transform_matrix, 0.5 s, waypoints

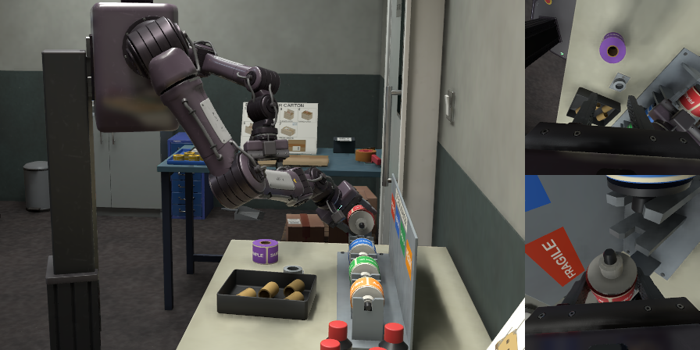R 619 34 120, 78 27 -57, -63 21 -75, 67. L 389 106 205, 0 -34 -94, 100 0 0, 48. Base. Camera -73 -1640 614, 24 95 -20, 97 -25 0
right matrix: 0.086 -0.625 0.776 0.619 -0.940 0.207 0.271 0.034 -0.330 -0.752 -0.570 0.120; gripper: 0.067
left matrix: 0.006 1.000 0.003 0.389 0.941 -0.005 -0.339 0.106 -0.339 0.005 -0.941 0.205; gripper: 0.048
base: 0.000 0.000 0.000

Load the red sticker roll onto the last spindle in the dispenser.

right matrix: 0.070 -0.628 0.775 0.620 -0.934 0.231 0.271 0.034 -0.349 -0.743 -0.571 0.110; gripper: 0.058
left matrix: 0.006 1.000 0.003 0.389 0.941 -0.005 -0.339 0.105 -0.339 0.005 -0.941 0.206
